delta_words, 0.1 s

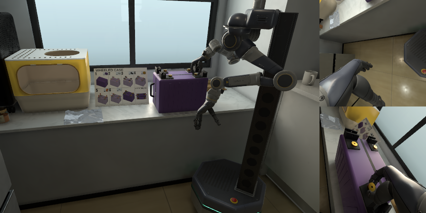R 279 428 1555, 0 100 0, -80 0 59, 20, tips 16 30 124, 23 65 125, 5 65 125, -10 43 55, -22 41 51. L 283 579 1050, 25 86 -44, 80 -44 -41, 96, tips 15 12 123, 21 -106 124, 4 -106 125, -13 -107 122, -28 -104 102. Base. Camera 1392, 1 41 91, 100 -3 0

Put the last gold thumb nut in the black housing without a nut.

R left 1 up 2 away 1 ccw 9 open 4t500497500i500503500m500502500r500500500l501500500 L right 0 tipaway 0 B500500500
